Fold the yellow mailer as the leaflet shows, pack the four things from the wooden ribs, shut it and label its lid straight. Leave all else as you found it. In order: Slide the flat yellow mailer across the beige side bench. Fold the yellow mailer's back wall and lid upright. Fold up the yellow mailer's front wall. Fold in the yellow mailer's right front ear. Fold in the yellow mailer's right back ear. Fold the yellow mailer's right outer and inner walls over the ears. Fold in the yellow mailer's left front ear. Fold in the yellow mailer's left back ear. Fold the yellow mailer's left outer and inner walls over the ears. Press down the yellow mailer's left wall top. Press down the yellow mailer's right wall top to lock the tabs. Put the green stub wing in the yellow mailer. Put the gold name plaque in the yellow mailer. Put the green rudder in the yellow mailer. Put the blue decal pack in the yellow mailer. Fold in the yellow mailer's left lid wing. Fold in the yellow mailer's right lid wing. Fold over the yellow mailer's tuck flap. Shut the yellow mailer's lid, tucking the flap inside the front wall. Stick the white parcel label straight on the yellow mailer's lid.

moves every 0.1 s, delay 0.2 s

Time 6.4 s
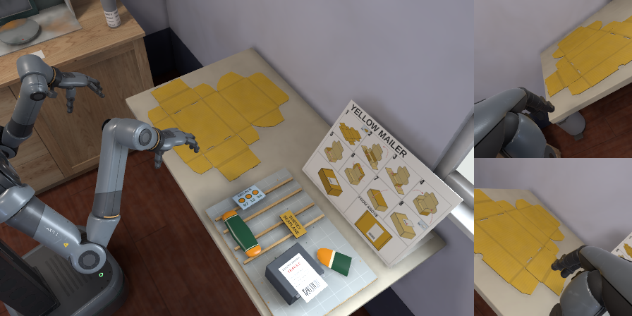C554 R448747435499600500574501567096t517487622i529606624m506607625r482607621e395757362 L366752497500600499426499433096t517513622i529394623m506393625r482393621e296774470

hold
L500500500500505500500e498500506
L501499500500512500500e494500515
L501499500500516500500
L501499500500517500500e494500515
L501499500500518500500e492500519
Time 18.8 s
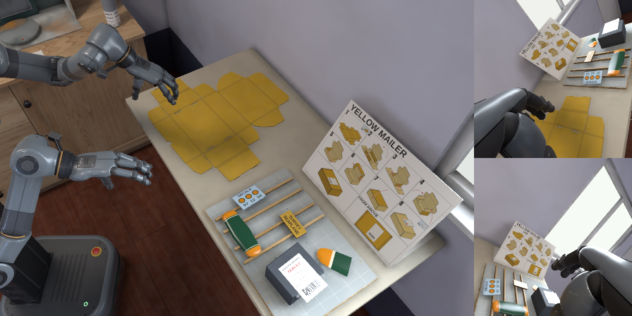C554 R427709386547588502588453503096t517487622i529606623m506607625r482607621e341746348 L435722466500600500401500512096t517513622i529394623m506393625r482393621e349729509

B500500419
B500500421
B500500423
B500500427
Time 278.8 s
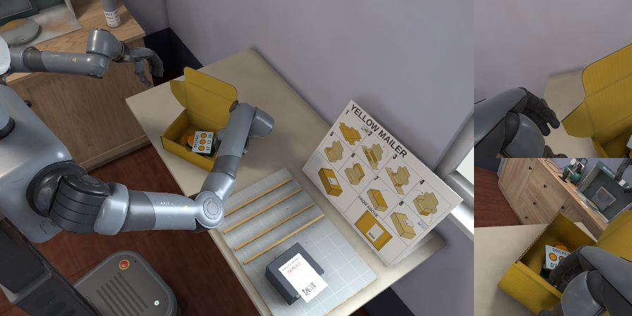C554 R488777459500600500414500552032t517522623i526571624m506571624r485572621e473719371 L427731503522597487448500414036t516480623i526427624m506427624r485427621e314705495

hold
L501499500
hold
hold
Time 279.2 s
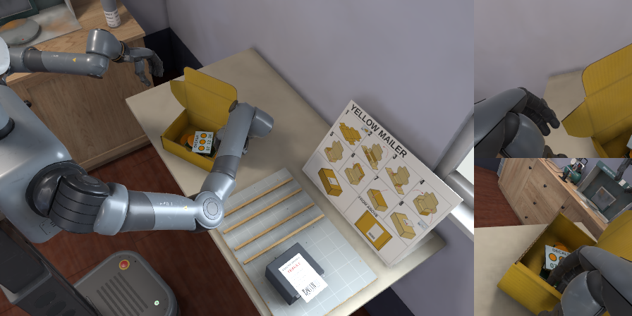C554 R488777459500600500414500552034t517521624i526572625m506572625r485572621e473719371 L427731503522597487448500415036t516480623i526427624m506427624r485427621e314705495

hold
R500507500t500505500i499494500m500494500r500495500 L516498508
R500513500 L533497515
R500511500t500505500i499494500m500494500r500495500 L542500514
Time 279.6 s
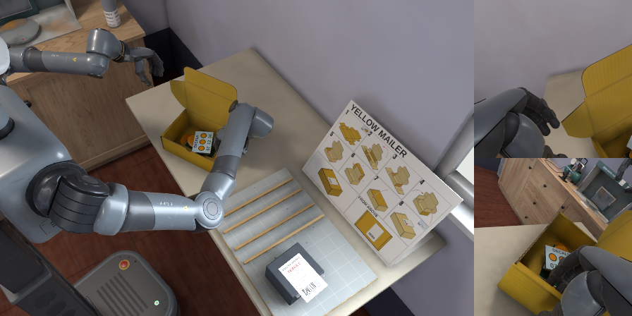C554 R488777459500600500414500552034t517521624i526572625m506572625r485572621e473719371 L428731503522597487448500415036t516480623i526427624m506427624r485427621e314705495

Rt500504500i499493500m500494500r500495500 L540503509
R501500500t499504500i499494500m500494500r500495500 L524502503e523501503
Rt499504500i499493500m500494500r500495500 L507500500e506498502
Rt500504500i499493500m500494500r500495500
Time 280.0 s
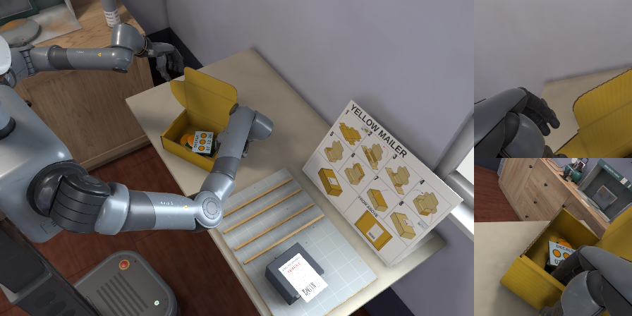C554 R488781459500600500414500552020t517527624i525564625m506564625r486565621e473720371 L445731508521597487448500415036t516480623i526427624m506427624r485427621e331708498

R498499500t500505500i499493500m500494500r500495500
Rt500505500i499493499m500494499r500495500
Rt500501500m500494499r500495500
Rt501512496i499492497m500497498r501491500
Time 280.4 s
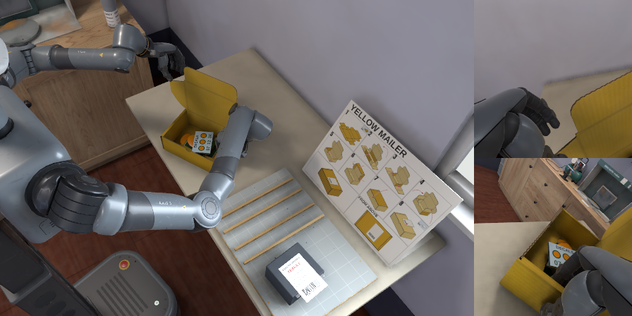C554 R487780459500600500414500552008t517532624i524556626m506557625r486559621e473720372 L445731508522597487448500415036t516480623i526427624m506427624r485427621e333708498

R500502500t503525490i499485493m500494496
R500509500t505535484i498481491m500492495r501492498
R500515500
R500515499i498481491m500492496r501492496
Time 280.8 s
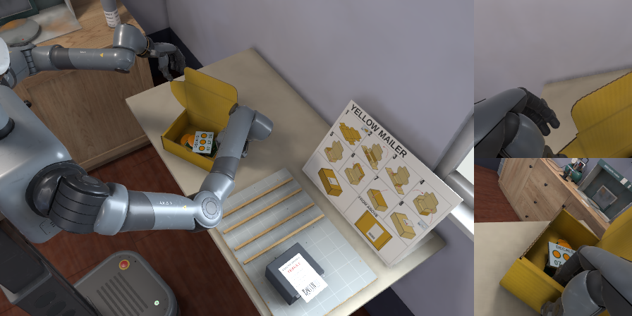C554 R488781460500600500414500552004t517533623i524553625m506554624r487554622e472720372 L445731508522597487448500415036t516480623i526427624m506427624r485427621e333708498

Rm500491496
R501515500r501493497
hold
hold
